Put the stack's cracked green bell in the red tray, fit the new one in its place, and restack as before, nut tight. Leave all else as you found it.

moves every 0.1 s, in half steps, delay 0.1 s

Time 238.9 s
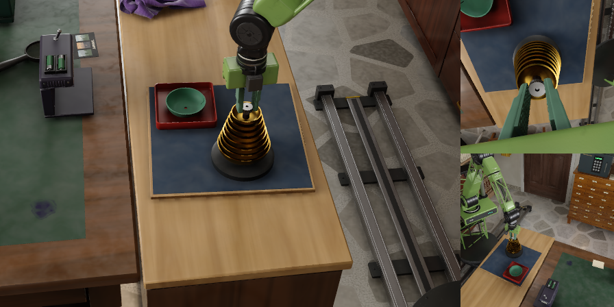C545 R517790569500600500599500516024e591639549

R500502500500582500500
R500502500500582500500
R500502500500580500500
R500502500500580500500
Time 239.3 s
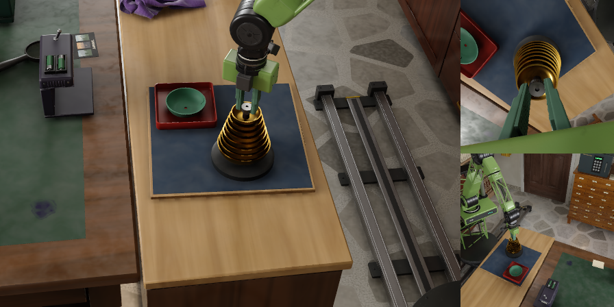C545 R517790569499600500589501455024e591639549

R500502500500582500500
R500502500500582500500
R500502500500582500500
R500502500498582500500
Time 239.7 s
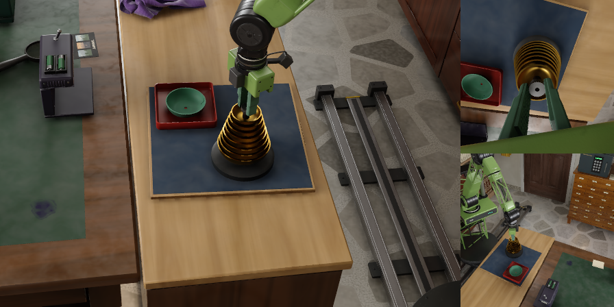C545 R517790569500600500547501412024e591639549

R500502500498580500500
R500502500500580500500
R500502500500582500500
R500502500500582500500
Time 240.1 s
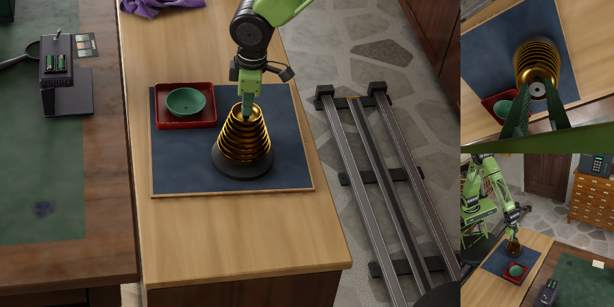C545 R517790569500600500488500401024e590639549

R500502500500582500500
R500500500500582500500
R500500500500582500500
R500502500500580500500
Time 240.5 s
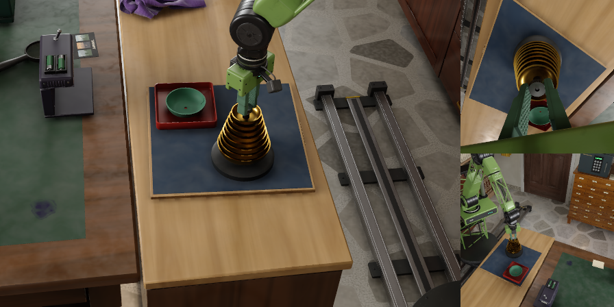C545 R517790569500600500432500426024e591639549

R500502500500580500500
R500502500500582500500
R500502500500582500500
R500502500500582500500
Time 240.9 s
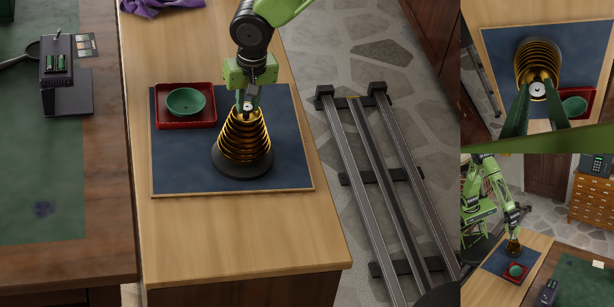C545 R517790569500600500402500479024e590639549

R500502500500580500500
R500500500500580500500
R500500500500582500500
R500502500500582500500
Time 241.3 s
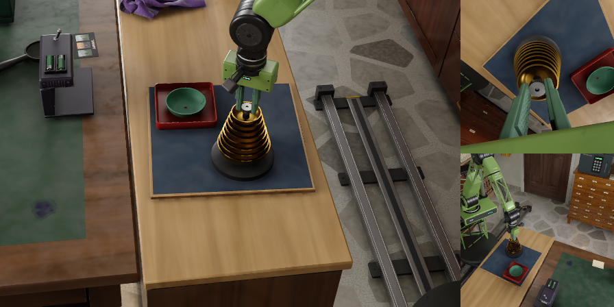C545 R517790569500600500408500539024e590640549

R500502500500582500500
R500502500500582500500
R500502500500580500500
R500502500500578500500
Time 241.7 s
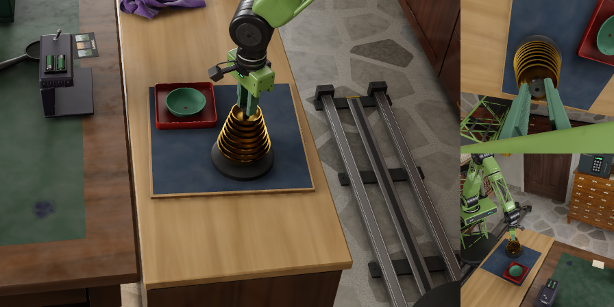C545 R517790569500600500448500586024e590640549

R500502500500564500500
R500502500500546500500
R500500500500526500500
hold
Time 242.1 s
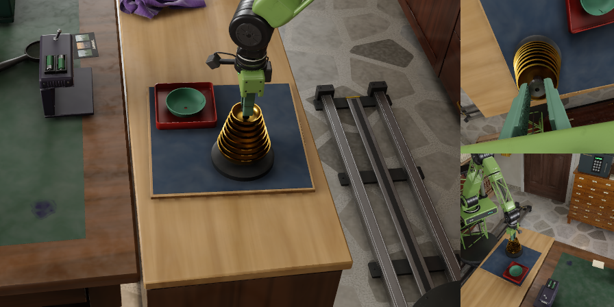C545 R517790569500600500494500600024e590640549

hold
R500502500500500500508
hold
hold
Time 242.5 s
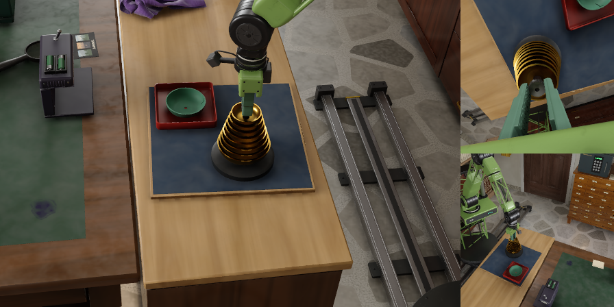C545 R517790569500600500498500600025e590640549

hold
R500500500500498500500
R500500500500484500500
R500500500500468500500
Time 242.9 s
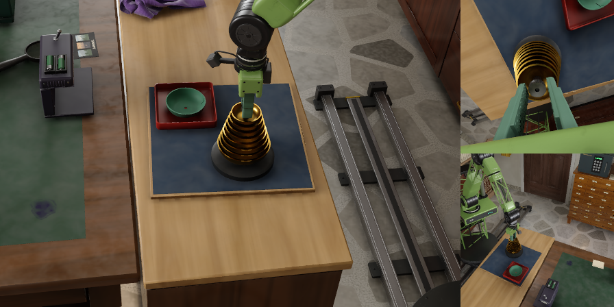C545 R517790569500600500497500600032e590640549

R500500500500448500500
R500500500500430500500
R500500500500420500500
R500500500500418500500
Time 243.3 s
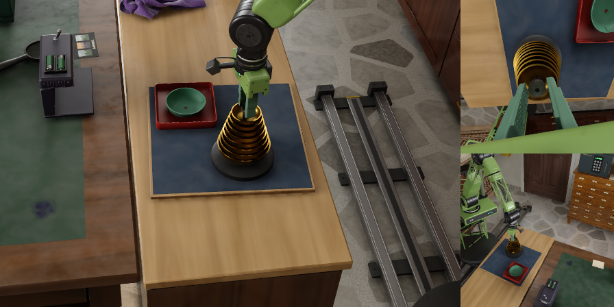C545 R517790569500600500461500592032e590640549

R500500500500420500500
R500500500500420500500
R500500500500418500500
R500500500500418500500
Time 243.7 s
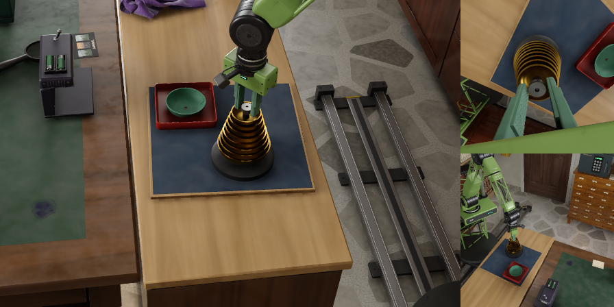C545 R517790569500600500415500552032e590640549

R500500500500418500500
R500500500500420500500
R500500500500420500500
R500500500500418500500
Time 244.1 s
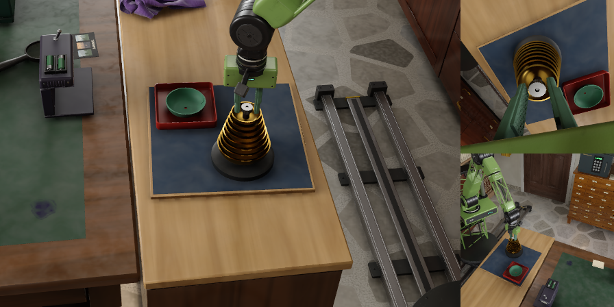C545 R517790569500600500400500493032e590640549

R500500500500418500500
R500500500500420500500
R500500500500420500500
R500500500500418498500
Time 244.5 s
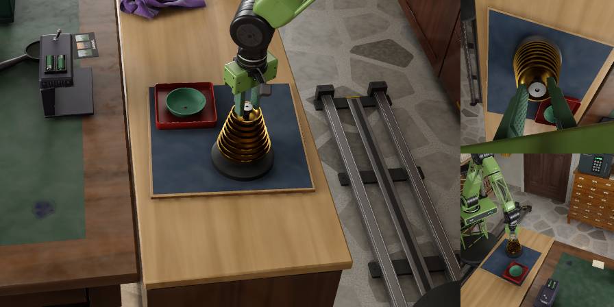C545 R517790569499600500423500437032e590640549

R500500500500418498500
R500500500500418500500
R500500500500420500500
R500500500500420500500
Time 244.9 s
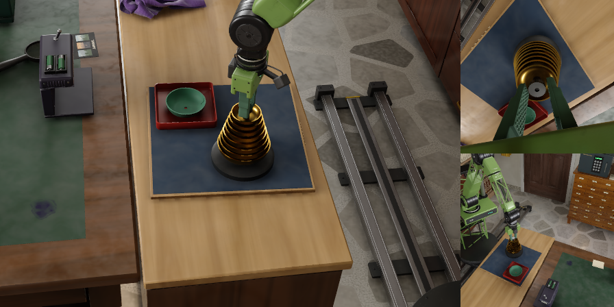C545 R517790569500600500474500403032e590640549

R500500500500418500500
R500500500500418500500
R500500500500420500500
R500500500500420500500
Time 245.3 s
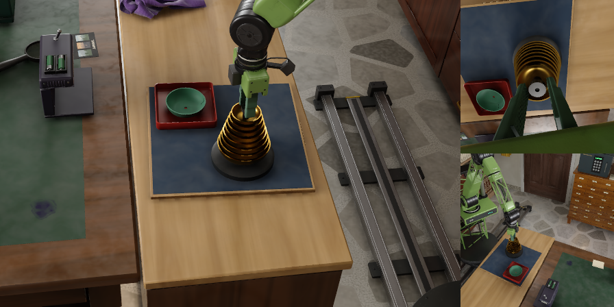C545 R517790569500600500535500406032e590640549

R500498500500418500500
R500500500500418500500
R500500500500418500500
R500500500500420500500
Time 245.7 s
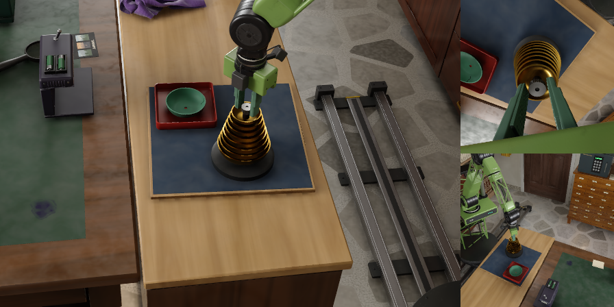C545 R517790569500600500582500443032e590640549

R500500500500420500500
R500500500500418500500
R500500500500418500500
R500500500500420500500
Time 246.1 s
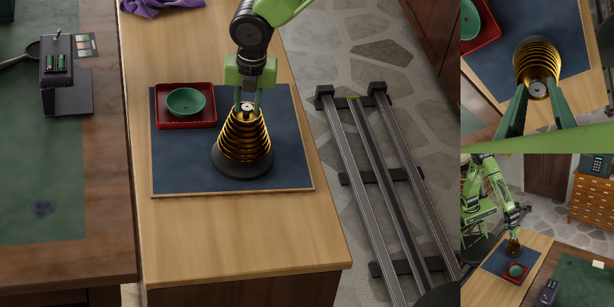C545 R517790569500600500600500502032e590640549

R500500500500420500500
R500500500500418500500
R500500500500420500500
R500500500500434500500
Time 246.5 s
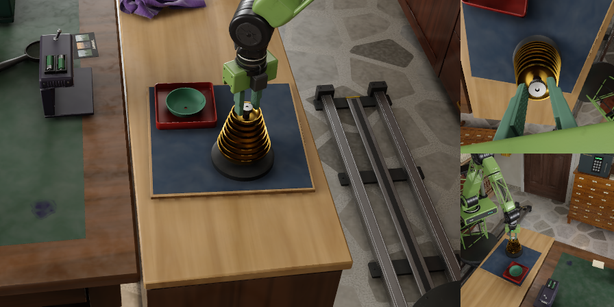C545 R517790569500600500581500559032e590640549

R500500500500452500500
R500500500500474500500
hold
hold
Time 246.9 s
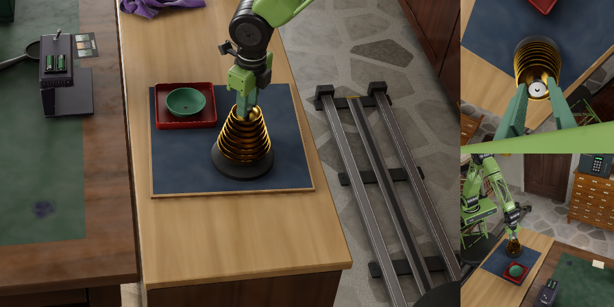C545 R517790569500600500553500585032e590640549

R500500500500500500489
hold
hold
hold
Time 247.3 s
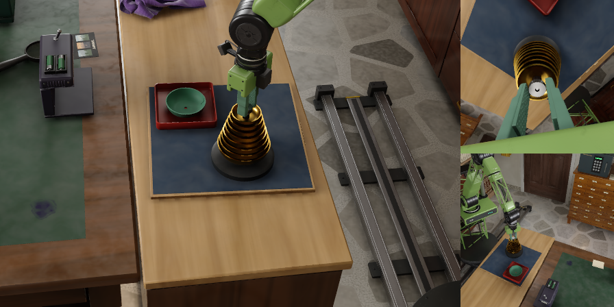C545 R517790569500600500553500585025e590640549

hold
R500500500500512500500
R500500500500530500500
R500500500500550500500
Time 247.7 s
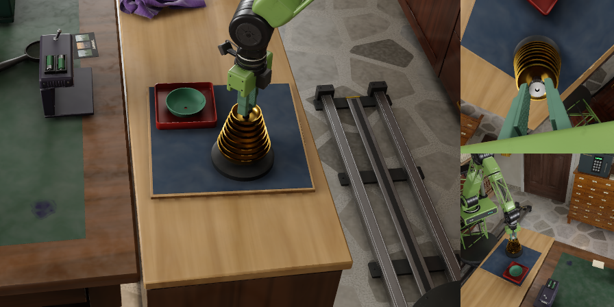C545 R517790569500600500556500583025e590640549

R500500500500570500500
R500500500500580500500
R500500500500580500500
R500500500500580500500
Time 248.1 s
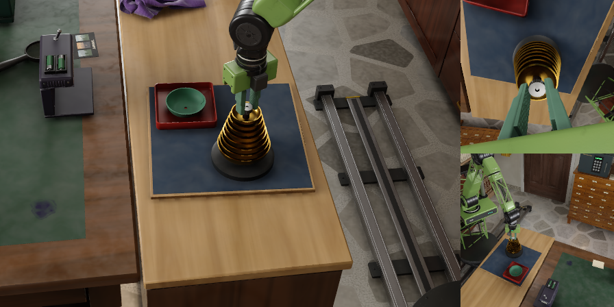C545 R517790569500600500588500548025e590640549

R500500500500582500500
R500500500500582500500
R500500500500582500500
R500500500500582500500
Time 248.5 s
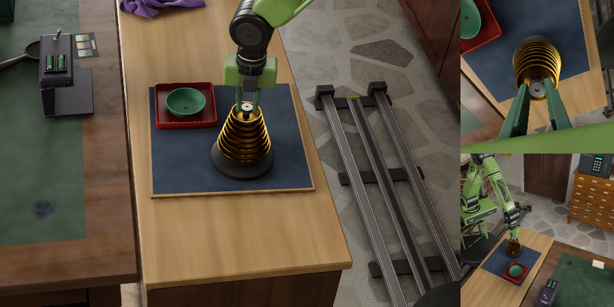C545 R517790569500600500599500488025e590640549

R500500500500580500500
R500500500500580500500
R500500500500582500500
R500500500500582500500
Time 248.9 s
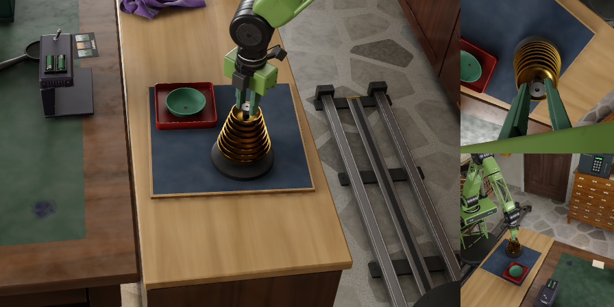C545 R517790569500600500574500433025e590640549

R500500500500582500500
R500500500500582500500
R500500500500580500500
R500500500500580500500
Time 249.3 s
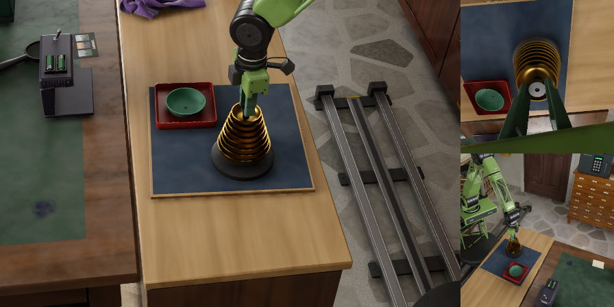C545 R517790569500600500521500402025e590640549

R500500500500582500500
R500500500500582500500
R500500500500582500500
R500500500500582500500
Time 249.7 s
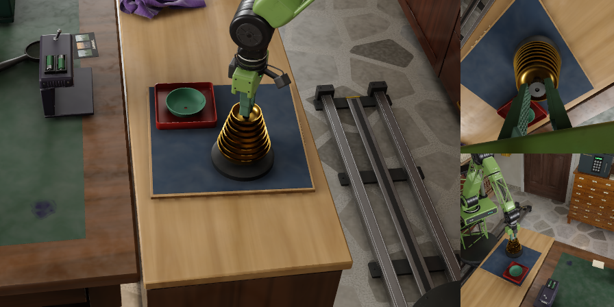C545 R517790569500600500461500408025e590640549

R500500500500580500500
R500500500500580500500
R500500500500582500500
R500500500500582500500
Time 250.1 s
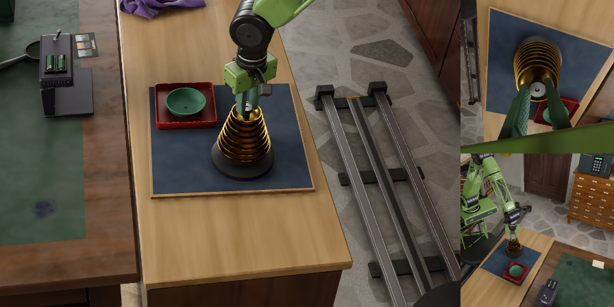C545 R517790569500600500415500447025e590640549

R500500500500582500500
R500500500500582500500
R500500500500580500500
R500500500500580500500
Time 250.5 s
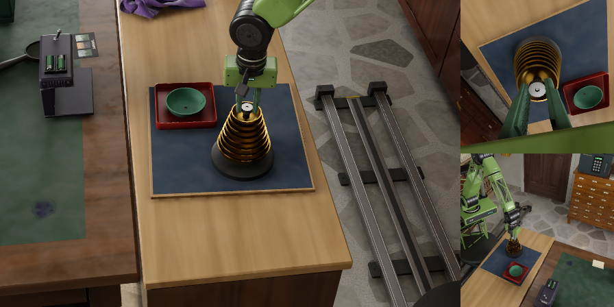C545 R517790569500600500400500507025e590640549

R500500500500582500500
R500500500500582500500
R500500500500582500500
R500500500500582500500
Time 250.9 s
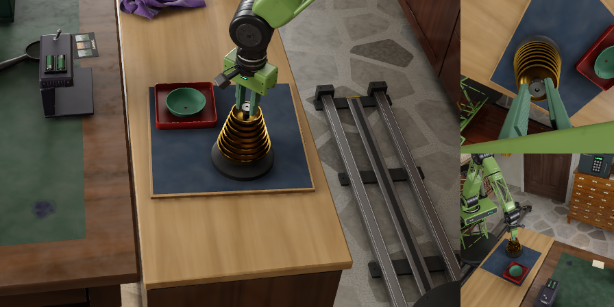C545 R517790569500600500423500563025e590640549

R500500500500580500500
R500500500500580500500
R500500500500568500500
R500500500500550500500
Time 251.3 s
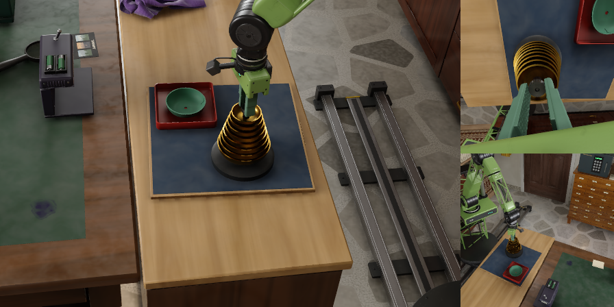C545 R517790569500600500473500596025e590640549

R500500500500528500500
R500500500500510500500
hold
hold
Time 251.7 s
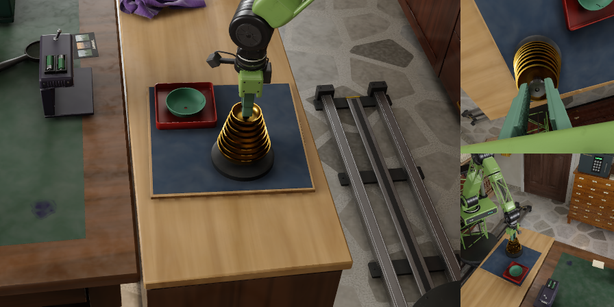C545 R517790569500600500497500600025e590640549

R500500500500500500510
R500500500500500500507
hold
hold
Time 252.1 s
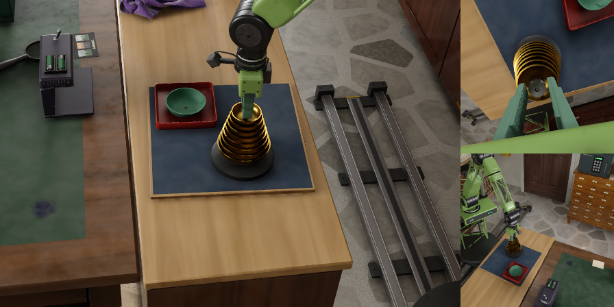C545 R517790569500600500497500600032e590640549

R500500500500496500500
R500500500500482500500
R500500500500462500500
R500500500500440500500
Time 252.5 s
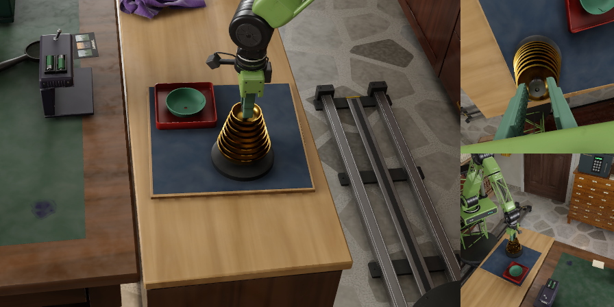C545 R517790569500600500488500599032e590640549

R500500500500426500500
R500500500500420500500
R500500500500420500500
R500500500500420500500
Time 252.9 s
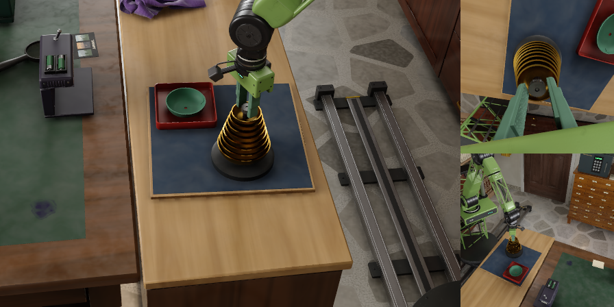C545 R517790569500600500437500578032e590640549

R500500500500418500500
R500500500500418500500
R500500500500418500500
R500500500500418500500
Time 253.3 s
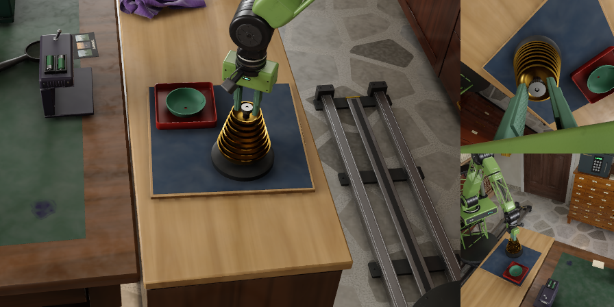C545 R517790569500600500404500527032e590640549

R500500500500420500500
R500500500500420500500
R500500500500418500500
R500500500500418500500
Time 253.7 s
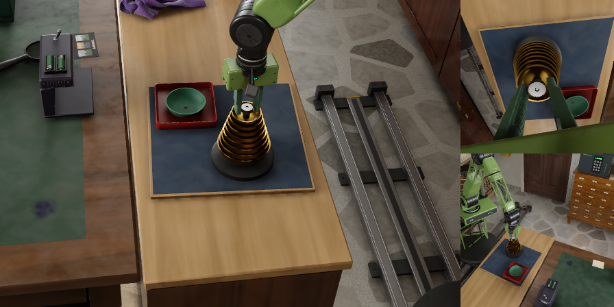C545 R517790569500600500406500466032e590640549

R500500500500420500500
R500500500500420500500
R500500500500418500500
R500500500500418500500
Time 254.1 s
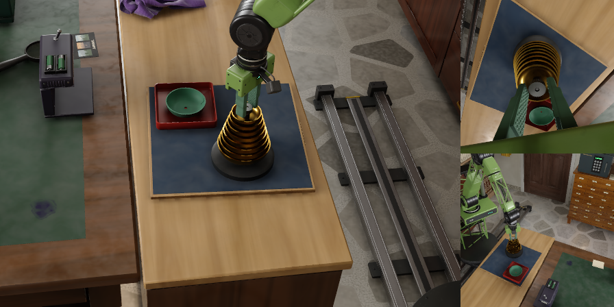C545 R517790569500600500443500418032e590640549

R500500500500420500500
R500500500500420500500
R500500500500418500500
R500500500500418500500
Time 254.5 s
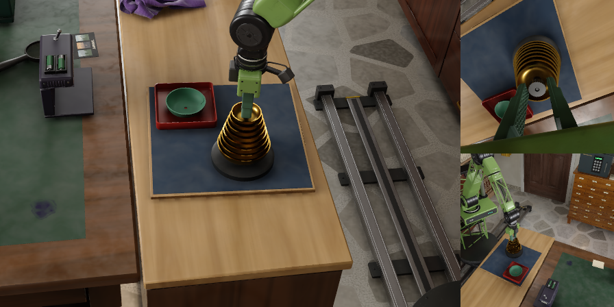C545 R517790569500600500501500400032e590640549

R500500500500418500500
R500500500500420500500
R500500500500420500500
R500500500500418500500
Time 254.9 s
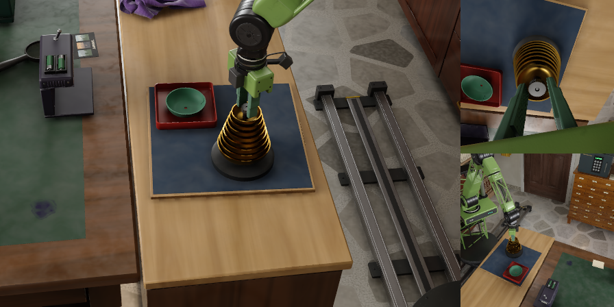C545 R517790569500600499559500419032e590640549

R500500500502418500500
R500500500502418500500
R500500500500420500500
R500500500500420500500
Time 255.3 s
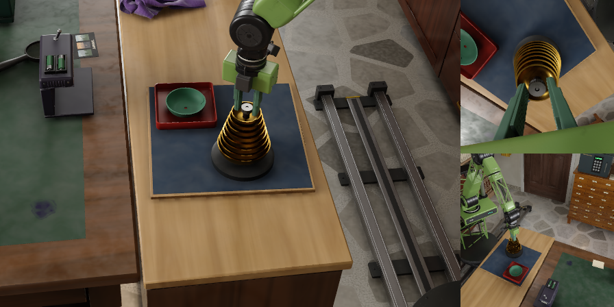C545 R517790569500600500595500468032e590640549

R500500500500418500500
R500500500500418500500
R500502500500420500500
R500500500500420500500
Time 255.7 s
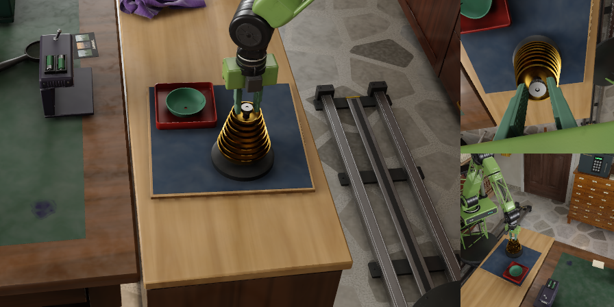C545 R517790569500600500596500529032e590640549

R500500500500418500500
R500500500500422500500
R500500500500440500500
R500500500500460500500
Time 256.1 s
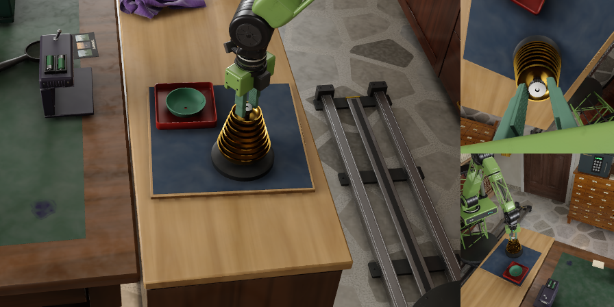C545 R517790569500600500564500577032e590640549

R500500500500480500500
hold
hold
R500500500500500500489
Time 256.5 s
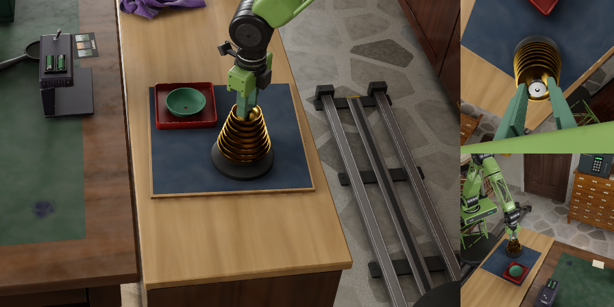C545 R517790569500600500553500585032e590640549

hold
hold
hold
R500500500500504500500
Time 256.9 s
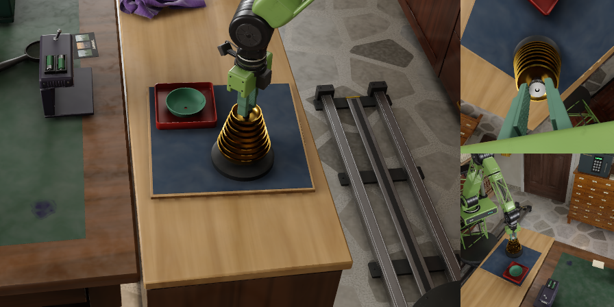C545 R517790569500600500553500585025e590640549

R500500500500518500500
R500500500500534500500
R500500500500556500500
R500500500500574500500
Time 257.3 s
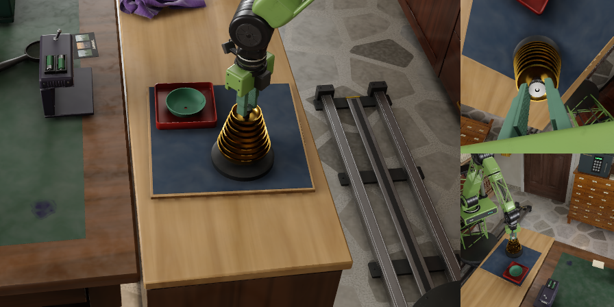C545 R517790569500600500568500574025e590640549

R500500500500580500500
R500500500500580500500
R500500500500582500500
R500500500500582500500
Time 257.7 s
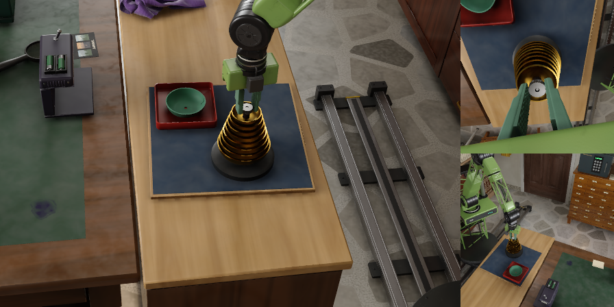C545 R517790569500600500598500522025e590640549

R500500500500582500500
R500500500500582500500
R500500500500580500500
R500500500500580500500
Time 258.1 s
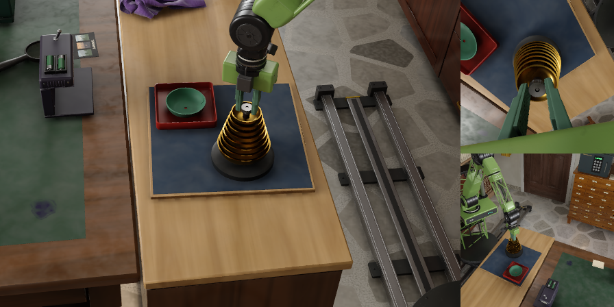C545 R517791569500600500592500461025e590640549

R500500500500582500500
R500500500500582500500
R500500500500582500500
R500500500500582500500
